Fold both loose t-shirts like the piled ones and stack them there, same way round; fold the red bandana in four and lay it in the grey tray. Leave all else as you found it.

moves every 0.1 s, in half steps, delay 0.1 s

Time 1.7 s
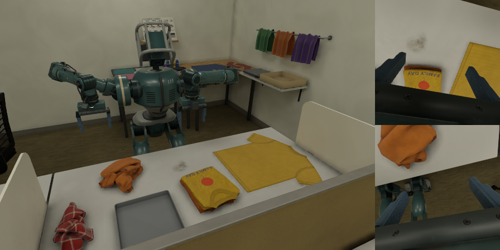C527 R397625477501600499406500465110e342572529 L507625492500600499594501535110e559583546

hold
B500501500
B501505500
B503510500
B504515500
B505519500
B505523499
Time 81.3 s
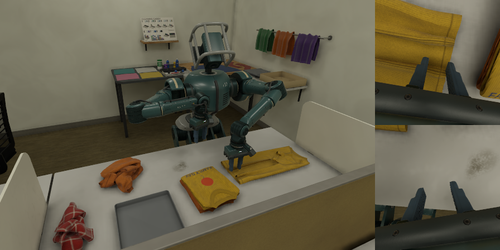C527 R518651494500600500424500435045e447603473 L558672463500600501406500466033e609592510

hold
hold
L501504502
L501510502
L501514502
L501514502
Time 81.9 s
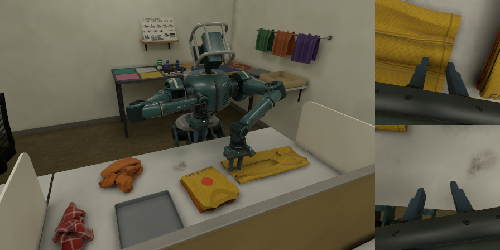C527 R518651494500600500424500435045e447603474 L558673463500600500406500466033e609592510

L501512502
L501512502
hold
hold
hold
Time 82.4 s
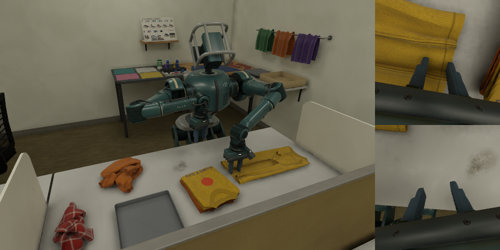C527 R518651494500600500424500435045e447603474 L558677463500600500406500466033e609594510

L500502500
L500504500
L500506500
L500506500
L500508500500500500497
L500508500500500500496
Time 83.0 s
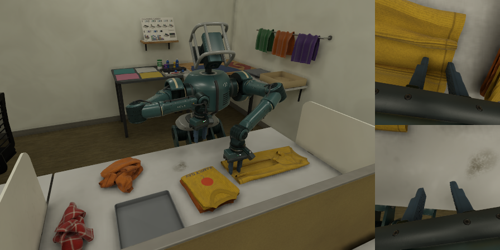C527 R518651494500600500424500435045e447603474 L558677463500600500406500466033e609594510

hold
L503508501502500499503
hold
hold
L501506502500500500495
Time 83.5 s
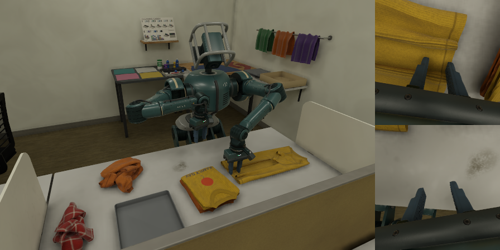C527 R518651494500600500424500435045e447603474 L558677463500600500406500466032e609594510

L503506501
L505506502501500497490
L505506502501500497496
L505506502502500499497
L505506502
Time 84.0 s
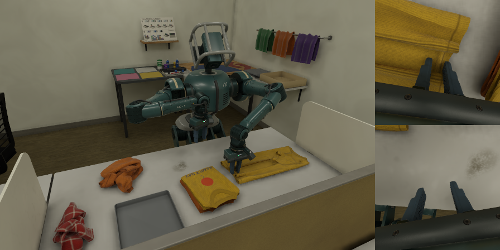C527 R518651494500600500424500435045e447603474 L558677463500600500406500466023e610594510

L506508504500500500497
L506506504
L506506504502500499495
L507508501
L505506502502500499497
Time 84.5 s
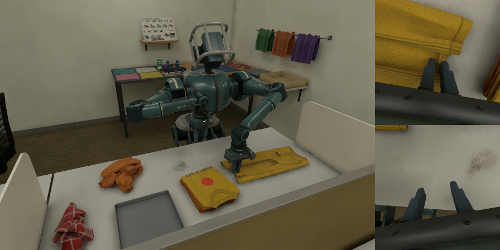C527 R518651494500600500424500435045e447603474 L559677463500600500406500466011e611594510

L508506503
L508508503499500498497
L506508504
L506506504502500499500
L506506504
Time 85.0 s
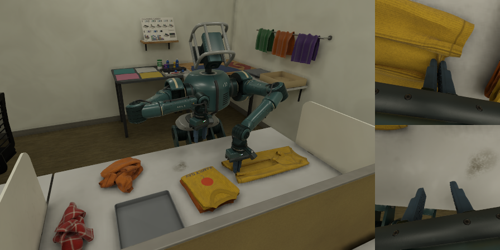C527 R518651494500600500424500435045e447603474 L560677464500600499406500466004e612594510

L505508502
hold
hold
L503506503
hold
hold
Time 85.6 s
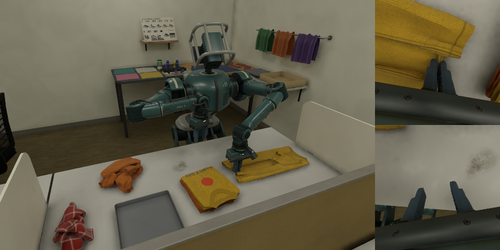C527 R518651494500600500424500435045e447603474 L561677464500600500406500466004e612594511

hold
Le491488500
Le476466500
Le463454501
Le457454502
